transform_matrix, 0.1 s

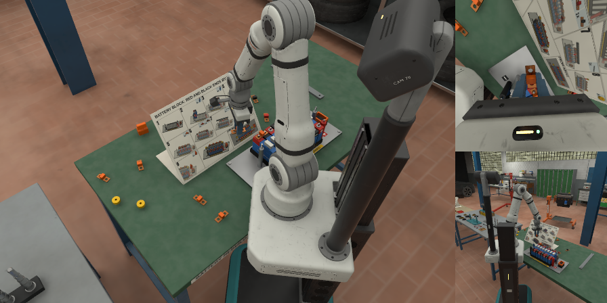R 240 -273 180, 1 1 -100, 37 -93 0, 19. Base. Camera 167 630 1117, 8 -64 -76, -99 -11 -1
matrix: 0.928 0.372 0.009 0.240 0.372 -0.928 0.008 -0.273 0.011 -0.004 -1.000 0.180; gripper: 0.019
base: 0.000 0.000 0.000

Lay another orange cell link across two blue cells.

matrix: 0.830 0.558 -0.001 0.178 0.558 -0.830 0.001 -0.315 0.000 -0.002 -1.000 0.173; gripper: 0.010
